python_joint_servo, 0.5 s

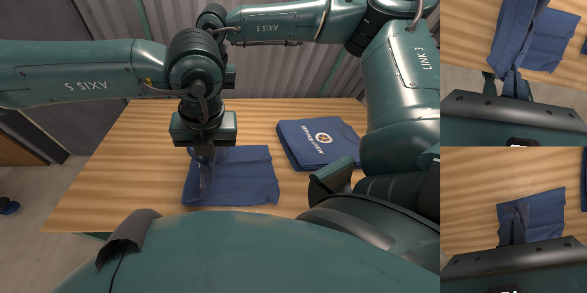R joints 115 42 -109 100 -80 84 -100, 488 -203 1048, 13 -5 -99, -43 -90 -1, 3. L joints 104 -1 -86 106 -84 88 -97, 305 -103 1046, 13 -6 -99, -42 -91 0, 3. Torso joints 396. Base. Head -26 49. Camera 100 -35 1322, 60 -29 -75, -43 -90 0
right.servo_j([2.013, 0.739, -1.895, 1.749, -1.390, 1.470, -1.744])
right.gripper.move(0.003)
left.servo_j([1.823, -0.018, -1.503, 1.852, -1.458, 1.537, -1.699])
left.gripper.move(0.003)
torso.move(0.396)
base.move(0.000, 0.000, 0.000)
head.move(-0.449, 0.848)

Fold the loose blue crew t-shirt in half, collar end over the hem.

right.gripper.move(0.000)
left.gripper.move(0.006)
base.move(-0.002, -0.004, 0.000)
